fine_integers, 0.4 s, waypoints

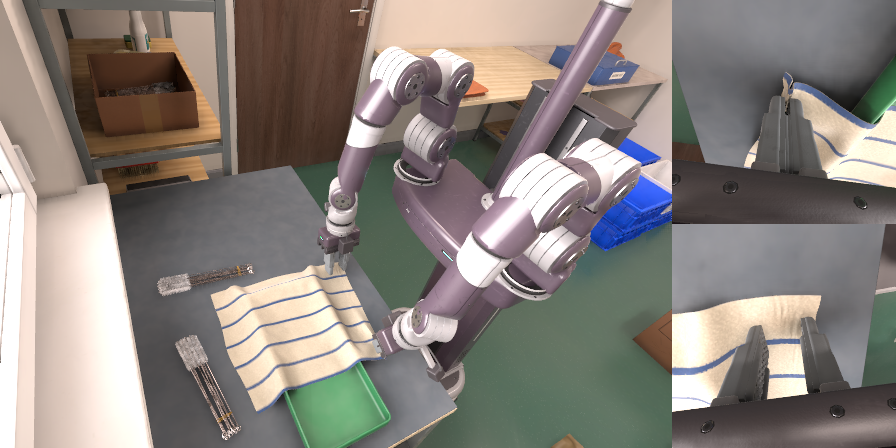R 322 -109 23, -1 15 -99, -100 0 1, 30. L 338 132 28, 2 -35 -94, 100 1 1, 2. Base. Camera 735 413 778, -44 -59 -67, -87 47 15
32214,-10850,2333,-21498,21437,1668,3000,33788,13224,2764,20119,20355,-3473,189,0,0,0

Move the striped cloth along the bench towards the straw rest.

31968,-10648,1179,-21359,21297,1932,3000,33807,13252,2734,20118,20356,-3466,0,5,-5,-2
